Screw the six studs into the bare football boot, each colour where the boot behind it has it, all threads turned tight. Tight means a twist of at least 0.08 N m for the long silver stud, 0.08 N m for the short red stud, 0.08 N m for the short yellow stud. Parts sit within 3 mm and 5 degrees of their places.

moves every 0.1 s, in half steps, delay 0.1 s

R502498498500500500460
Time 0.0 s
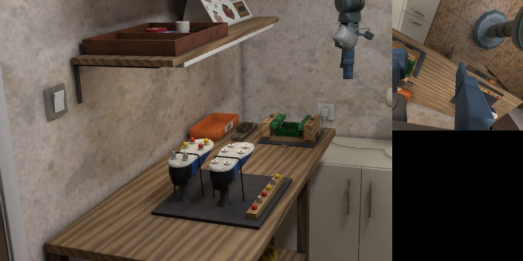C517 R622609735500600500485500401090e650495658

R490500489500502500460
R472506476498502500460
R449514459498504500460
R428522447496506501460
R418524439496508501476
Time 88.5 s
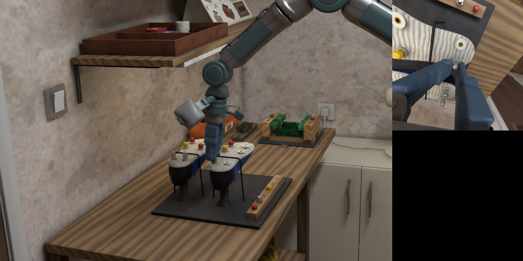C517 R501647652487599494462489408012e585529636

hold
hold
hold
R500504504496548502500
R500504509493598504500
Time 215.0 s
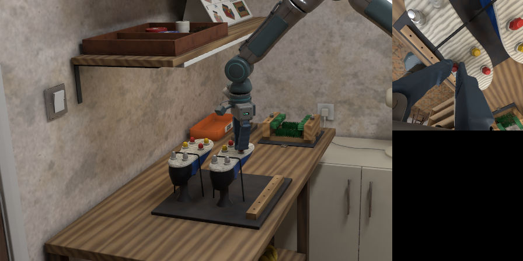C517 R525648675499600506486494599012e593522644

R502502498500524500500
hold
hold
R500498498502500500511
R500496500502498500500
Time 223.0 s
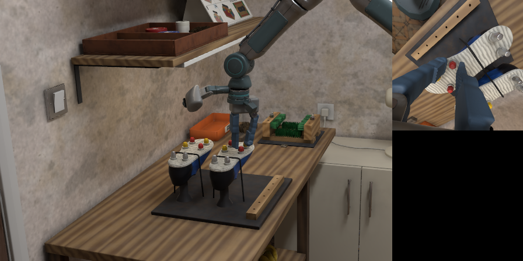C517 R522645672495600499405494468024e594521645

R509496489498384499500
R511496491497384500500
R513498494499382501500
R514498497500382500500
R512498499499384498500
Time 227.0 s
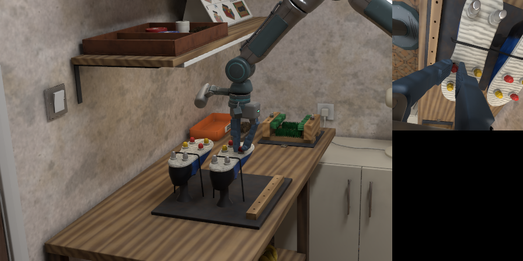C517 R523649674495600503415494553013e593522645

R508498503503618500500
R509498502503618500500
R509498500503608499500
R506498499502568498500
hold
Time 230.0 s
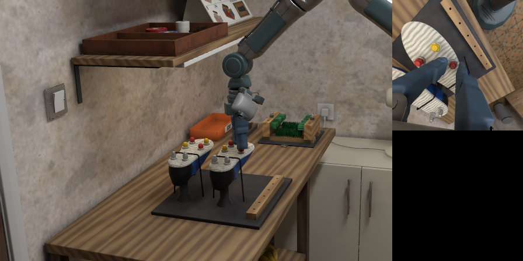C517 R526646670502600495531494405023e593521645

R510496506501384498500
R509498508501384498500
R507498507499382499500
R505502509500382500500
R503508510500388500500
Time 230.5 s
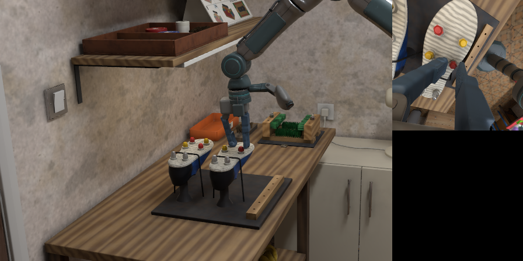C517 R528645673506600499599494487023e593522645

R498512504502414500500
R494512501502444500500
R496506499500472500500
hold
R501500498
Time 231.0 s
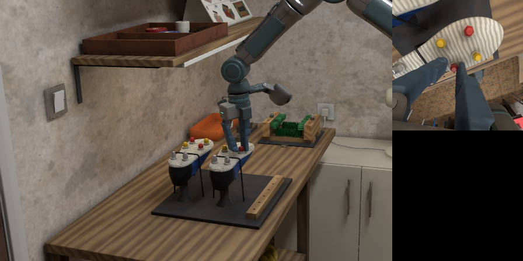C517 R527648674506600502589494545023e591524645

R501498498502502501500
hold
hold
R502496496500506500487
R502496496500516500500
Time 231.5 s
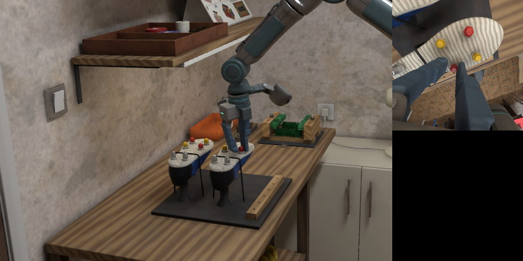C517 R527649674506600503590494544023e591524645

R502498494500538500500
R503498492500564500500
R503498490500590500500
R501498490500608500500
R499498490500616500496
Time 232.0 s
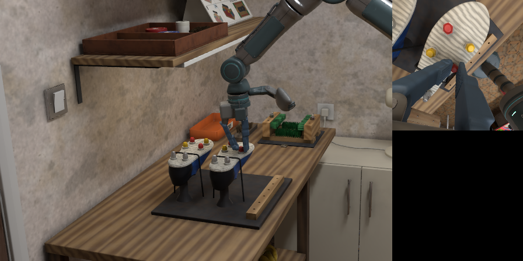C517 R527649673506600500600494498013e591524645

R497498490500616500500
R495498491500616500500
R493498493500616500500
R492498494500618500500
R491498496499618502500
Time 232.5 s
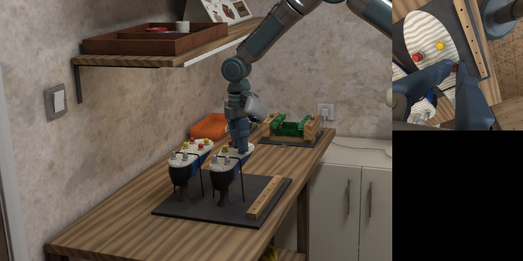C517 R526648671503600495532494406012e591524646

R492498499500616502500
R492498500500616502500
R492498502501616502500
R493498504501616502500
R494498505503618503500
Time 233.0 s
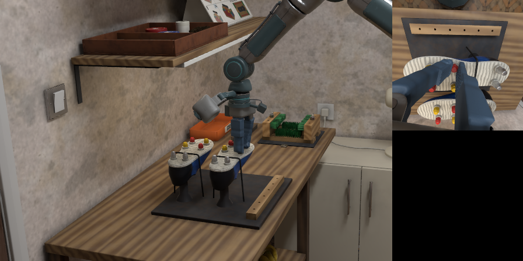C517 R524649672497600495429494429012e592523646

R496498505503618502500
R499498506502616501500
R501498506502616500500
R502498508502616502500
R504498507502618501500
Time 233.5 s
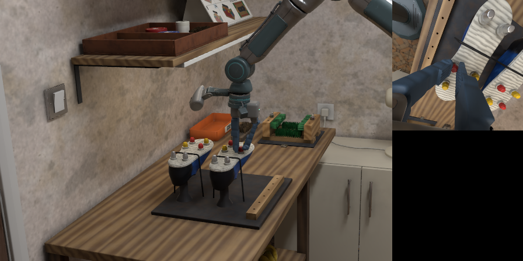C517 R523649674495600501406495533012e593522645

R507498505503618501500
R508498503503616500500
R509498502503616500500
R509498500503610499500
R506498499502568498500
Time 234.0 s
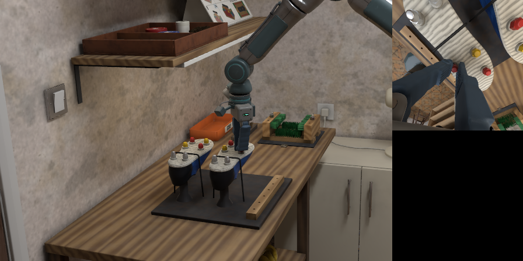C517 R525649675499600506487494599012e592522644

hold
R502498498500504500500
hold
hold
R502498500502498500511
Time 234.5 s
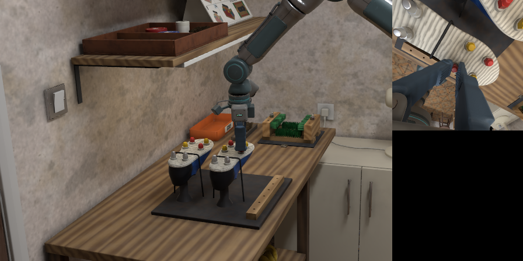C517 R525649675500600506507494600012e592522644

R502496502502496500500
R500490502500484500500
R498488502500464500500
R496484500500432500500
R494484496500402500500
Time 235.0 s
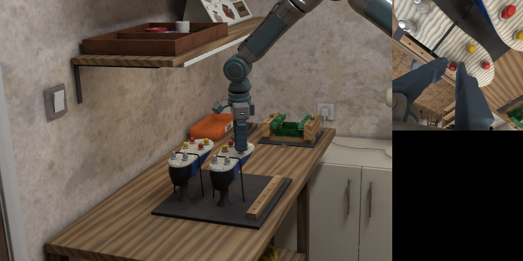C517 R525647676499600506486494599023e592522644

R493488495500390500500
R492494493500388500500
R495496489499386502500
R497498489499386501500
R500498488498388501500
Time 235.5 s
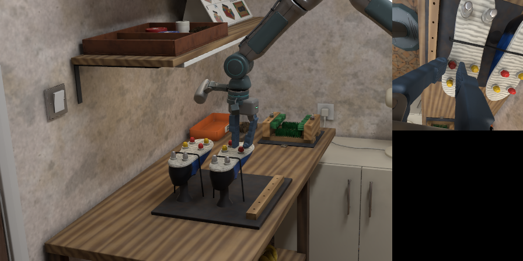C517 R522645674495600503412494547023e594521644

R502498487498388501500
R505496487498388500500
R505496488498388500500
R508496490498386499500
R511498490498386499500
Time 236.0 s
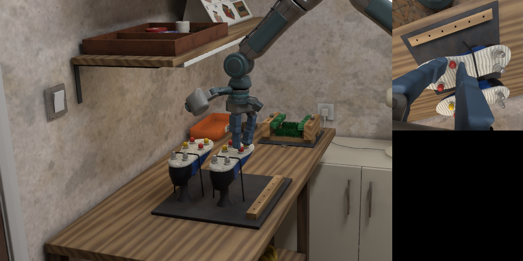C517 R523645671495600497423494437023e594521645

R513498493499388501500
R513498494498388501500
R514496497499388498500
R512498500500386498500
R512502502500386500500
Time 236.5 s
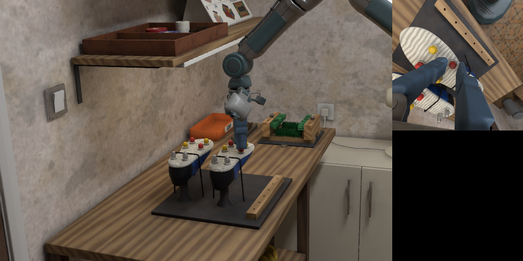C517 R526645670501600494519494402023e593521645

R509506504500392500500
R506512505499416497500
R502514504500444497500
R500508503500474500500
hold
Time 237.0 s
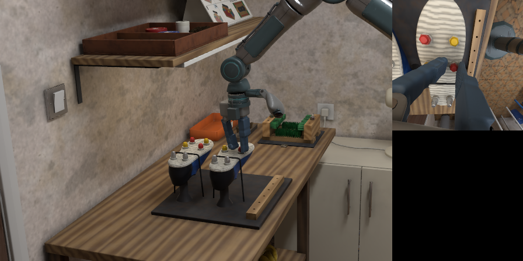C517 R527649672505600496582493444023e591524646

R502498499500500500500
hold
hold
R502498499501506502485
R502498499501516502500
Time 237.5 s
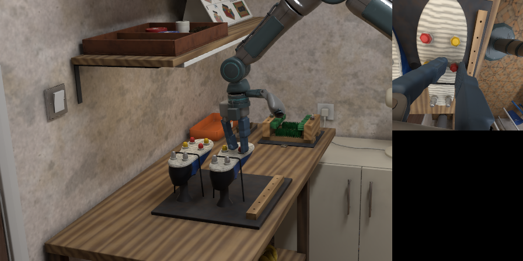C517 R527649672505600496583493444023e591524646

R500498497500538500500
R499498496500562500500
R497498494500586500500
R496498495500604500495
R496498496502610501504
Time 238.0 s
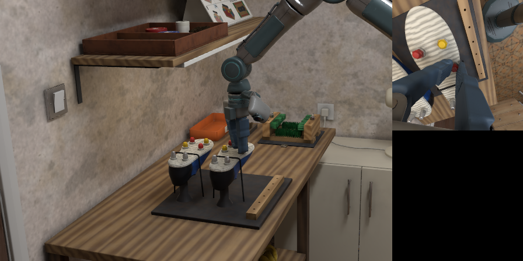C517 R526649671503600495549494413012e592524646

R495498497502610501500
R494498498500610500500
R494498501500610502500
R496498501501610502500
R497498502501610502500
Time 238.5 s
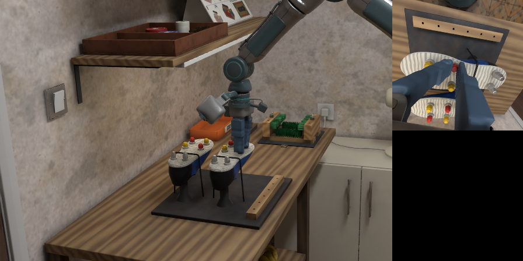C517 R524649672497600495441494420012e592523646

R497500503501610501500
R500502504502610501500
R500502504502610501500
R501504504502610500500
R502506504502610500500
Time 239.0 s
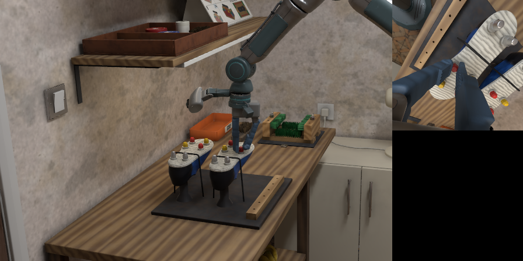C517 R523649673494600500401494512012e593522645

R505506503502608499500
R505506502502598499500
R504506502502586499500
R504506501501576498500
R504506500502568501500
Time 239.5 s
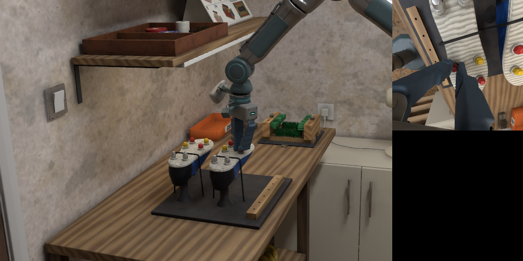C517 R524649675497600505449494586012e592522644

R504506500502558501500
R505508497501548498500
R503508496500528498500
hold
hold
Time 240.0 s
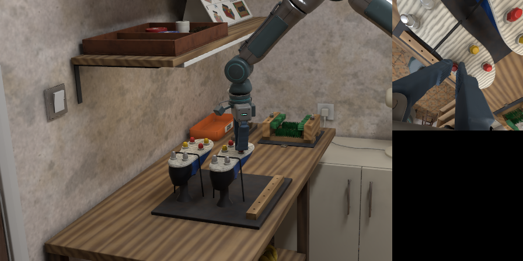C517 R525648675499600506487494599012e592522644

R500504498500502500511
R500500500
R500498500
hold
hold
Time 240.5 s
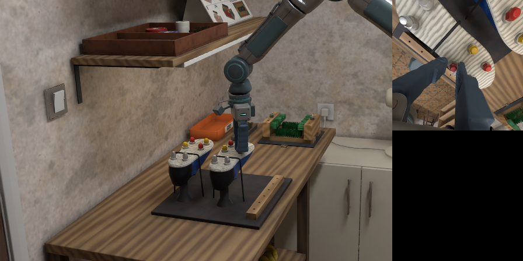C517 R525649675499600506488494599023e592522644

hold
hold
hold
R502484498
R502468498500494500500
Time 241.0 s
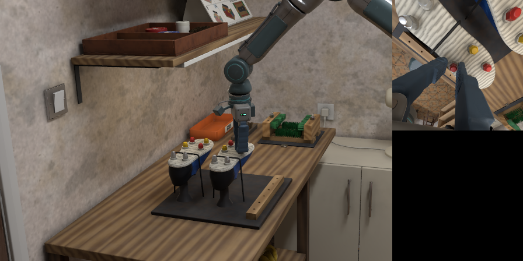C517 R525648675499600506488494599023e592522644

R508438497500470500500
R515412491500444500500
R525402484500422500500
R533410481500414500500
R529432481500428500500
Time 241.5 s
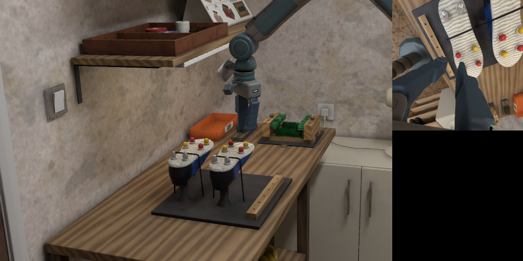C517 R529629673496600505444494583023e601512641

R523456485500450500500
R514480491499474499500
hold
R502498499
hold
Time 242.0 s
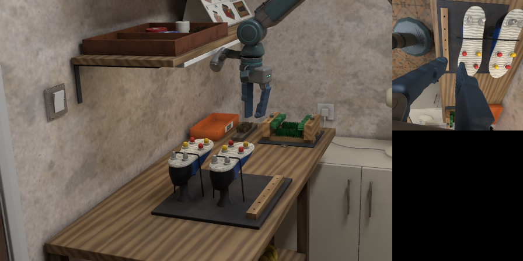C517 R533621671495600504421494561023e609505638

hold
hold
hold
hold
hold
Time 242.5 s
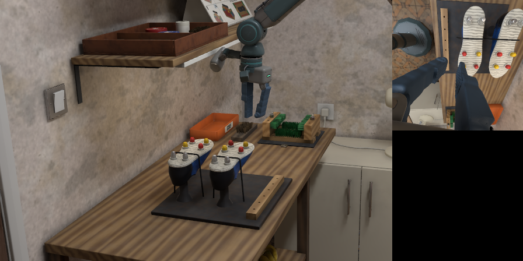C517 R533621671495600504421494561023e609505638

hold
hold
hold
hold
hold
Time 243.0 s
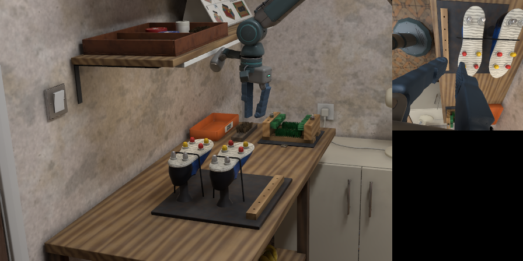C517 R533621671495600504421494562023e609505638

hold
hold
hold
hold
hold
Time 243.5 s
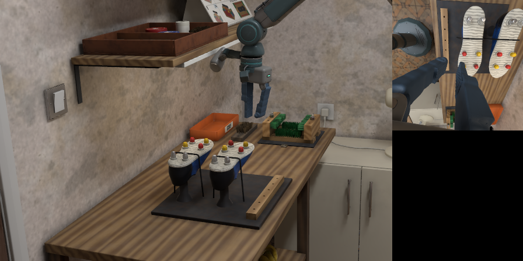C517 R533621671495600504421494562023e609505638

done
